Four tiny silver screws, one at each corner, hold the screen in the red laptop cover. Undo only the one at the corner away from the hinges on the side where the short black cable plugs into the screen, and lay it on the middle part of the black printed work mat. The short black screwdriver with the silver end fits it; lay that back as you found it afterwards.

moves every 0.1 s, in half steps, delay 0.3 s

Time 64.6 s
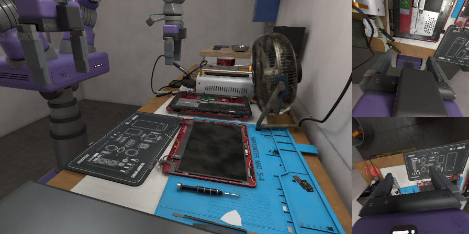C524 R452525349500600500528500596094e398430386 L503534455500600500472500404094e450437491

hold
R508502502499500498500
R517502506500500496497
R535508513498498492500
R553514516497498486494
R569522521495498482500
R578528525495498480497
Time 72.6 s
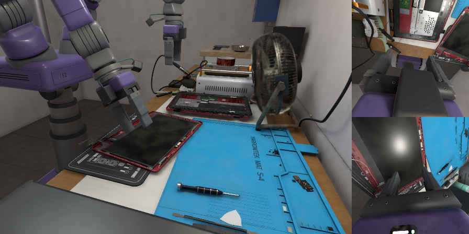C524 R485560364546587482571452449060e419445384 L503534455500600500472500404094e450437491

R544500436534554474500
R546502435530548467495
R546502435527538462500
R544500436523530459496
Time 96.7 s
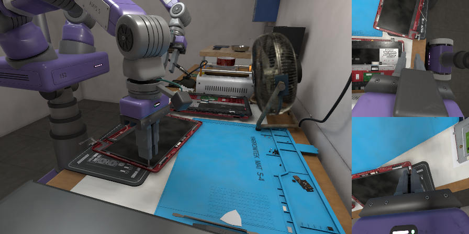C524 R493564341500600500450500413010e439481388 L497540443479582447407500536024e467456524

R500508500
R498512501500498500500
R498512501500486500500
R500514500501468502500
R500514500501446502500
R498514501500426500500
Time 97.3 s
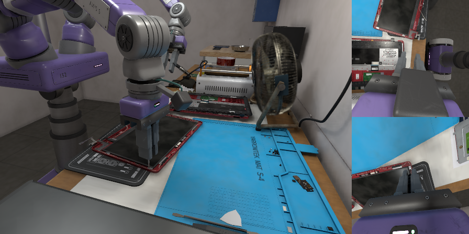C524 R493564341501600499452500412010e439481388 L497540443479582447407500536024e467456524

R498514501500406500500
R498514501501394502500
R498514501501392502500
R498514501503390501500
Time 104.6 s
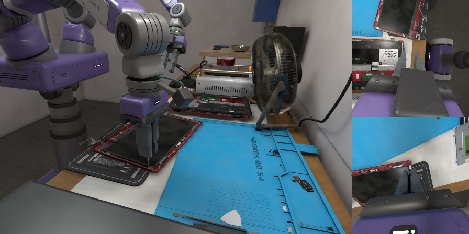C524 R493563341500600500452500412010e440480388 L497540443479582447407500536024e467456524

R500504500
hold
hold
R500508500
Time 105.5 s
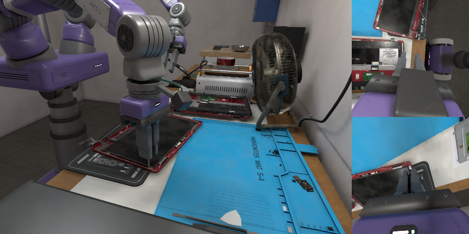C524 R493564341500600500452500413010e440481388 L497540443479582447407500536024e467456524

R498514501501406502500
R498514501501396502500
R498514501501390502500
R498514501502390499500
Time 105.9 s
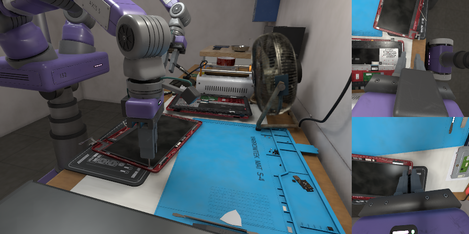C524 R493564341500600499494499400010e439481388 L497540443479582447407500536024e467456524

R498514501503390501500
R498514501501390502500
R498514501500388500500
R497514499500388500500
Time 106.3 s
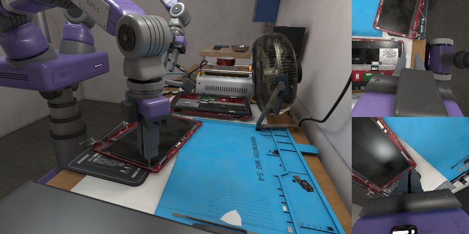C524 R493564341501600500567499426010e438480386 L497540443479582447407500536024e467456524

R497514499501390502500
R497514499501390502500
R497514499501390502500
R497514499500388500500
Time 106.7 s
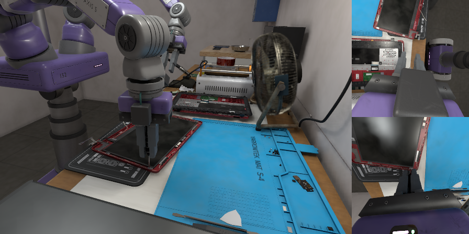C524 R493564341500600499600500498010e436480384 L497540443479582447407500536024e467456524

R500514500500388500500
R499514498501390502500
R500514500501390502500
R500514500500390500500
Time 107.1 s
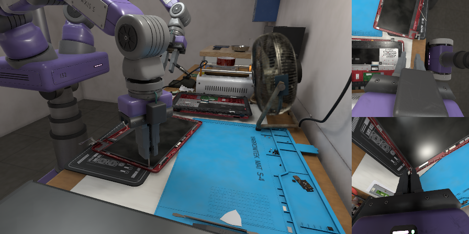C524 R492564341500600500570500571010e435480382 L497540443479582447407500536024e467456524

R500514500500388500500
R500514500500388500500
R500514500500390500500
R500514500503390501500
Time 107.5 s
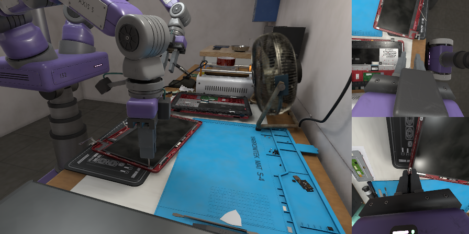C524 R492564341500600499498501600010e434480380 L497540443479582447407500536024e467456524

R500514500501388502500
R500514500500388500500
R500514500500390500500
R500514500500390500500
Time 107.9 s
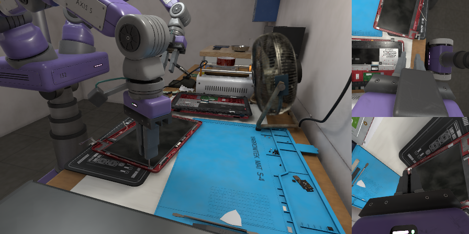C524 R493564341500600500426500567010e432481378 L497540443479582447407500536024e467456524

R500514500500388500500
R500514500500390500500
R500516500501400502500
R500516500501412502500
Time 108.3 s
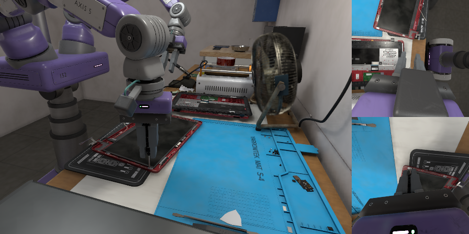C524 R493564341500600499400500493010e431482377 L497540443479582447407500536024e467456524

R500514500500434500500
R498516501500454500500
R498516501502474499500
hold
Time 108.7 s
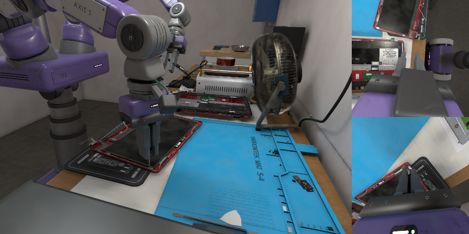C524 R493564341500600500427500431010e430484376 L497540443479582447407500536024e467456524

hold
R500504500
R500494500501502502500
R500492500500514500500
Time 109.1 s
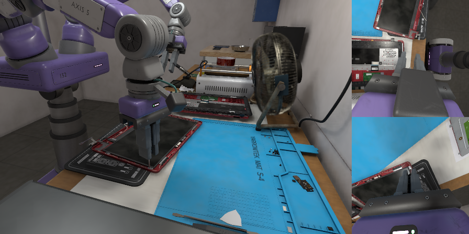C524 R493564341501600500438500421010e430483375 L497540443479582447407500536024e467456524

R500492500500532500500
R500496500500556500500
R500500500500580500500
R500500500500598500500
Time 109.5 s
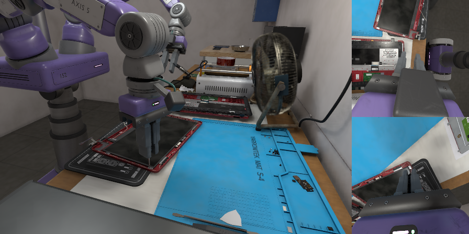C524 R493563341500600500433500426010e430482375 L497540443479582447407500536024e467456524

R498500501500610500500
R498500501500614500500
R500500500501614502500
R500500500501616502500
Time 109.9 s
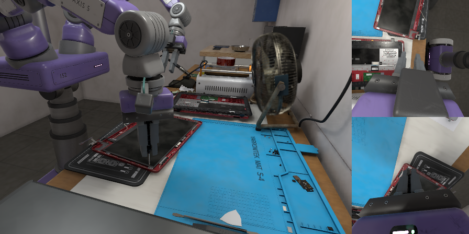C524 R493563341500600500402501480010e430481376 L497540443479582447407500536024e467456524

R500500500500616500500
R498498501500616500500
R498500501500614500500
R500500500500614500500e501498502
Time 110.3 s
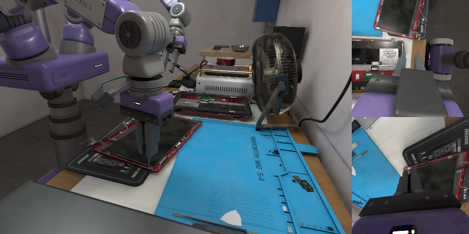C524 R493563341500600500422500562010e432480378 L497540443479582447407500536024e467456524

R500500500500616500500
R500500500500616500500
R501500502500616500500
R501500502500616500500
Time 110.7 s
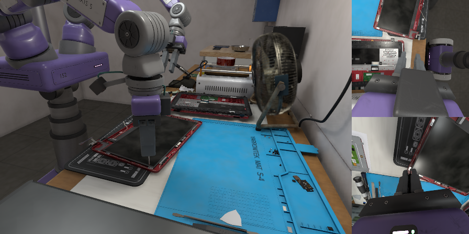C524 R493563341500600500496500600010e433479379 L497540443479582447407500536024e467456524

R500500500500614500500
R500500500500614500500
R501500502500616500500
R500500500500616500500
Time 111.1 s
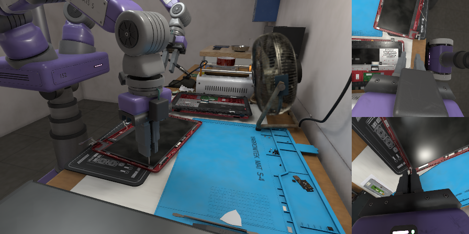C524 R492563341500600500574500567010e434478381 L497540443479582447407500536024e467456524

R502500499500616500500
R502500499500616500500
R500500500500614500500
R500500500500614500500
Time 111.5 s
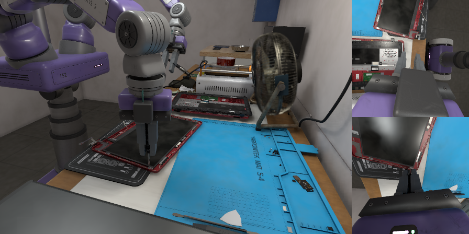C524 R493563342500600500599500487010e436479383 L497540443479582447407500536024e467456524

R500502500500616500500
R500502500500616500500
R500500500500614500500
R500500500500604500500
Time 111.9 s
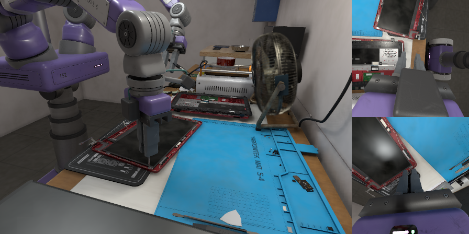C524 R493563341500600500554500416010e437479385 L497540443479582447407500536024e467456524

R500502500500590500500
R500502500498568501500
R500500500498546501500
R500502500500522500500
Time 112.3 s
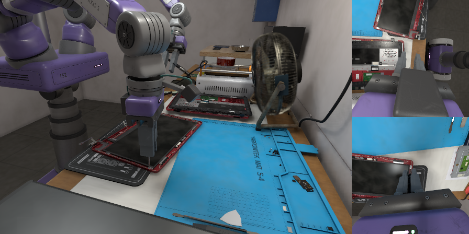C524 R493563341500600500477500403010e439480387 L497540443479582447407500536024e467456524

R499504498
R499506498
R500506500500500500500
R500504500
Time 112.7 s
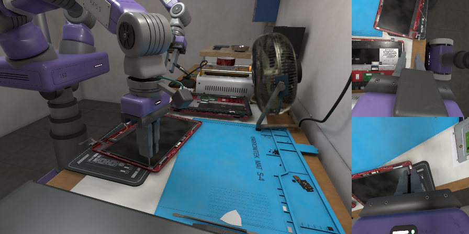C524 R493563341500600500450500413010e439480388 L497540443479582447407500536024e467456524

hold
hold
R500510500
R500514500500498500500
R500514500500486500500
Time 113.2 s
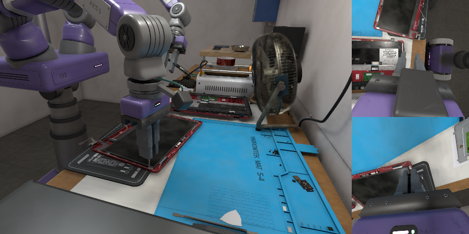C524 R493564341500600500450500413010e439481388 L497540443479582447407500536024e467456524

R500516500500470500500
R500516500500446500500
R498516501500424500500
R498516501501406502500
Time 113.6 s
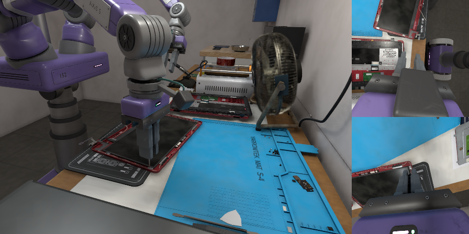C524 R493564341500600500456500410010e439482388 L497540443479582447407500536024e467456524

R498516501501394502500
R498516501503390501500
R498516501503390501500
R498516501501388502500
